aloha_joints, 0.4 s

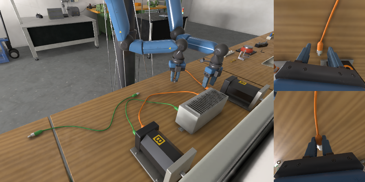R joints -42 7 91 0 -99 80, 379 53 54, 0 0 -100, 61 79 0, 20. L joints -2 16 77 0 -94 -11, 534 204 42, 0 1 -100, 22 98 0, 54. Torso joints 777. Base. Camera 886 -642 546, -64 49 -59, 60 80 2
[-0.027, 0.281, 1.352, -0.005, -1.637, -0.193, 0.57, -0.731, 0.126, 1.595, 0.001, -1.721, 1.391, 0.22, 0.777, 0.000, 0.000, 0.000]

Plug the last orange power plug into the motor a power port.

[0.004, 0.313, 1.221, 0.000, -1.536, -0.159, 0.57, -0.731, 0.124, 1.599, 0.002, -1.721, 1.391, 0.00, 0.777, 0.000, 0.000, 0.000]
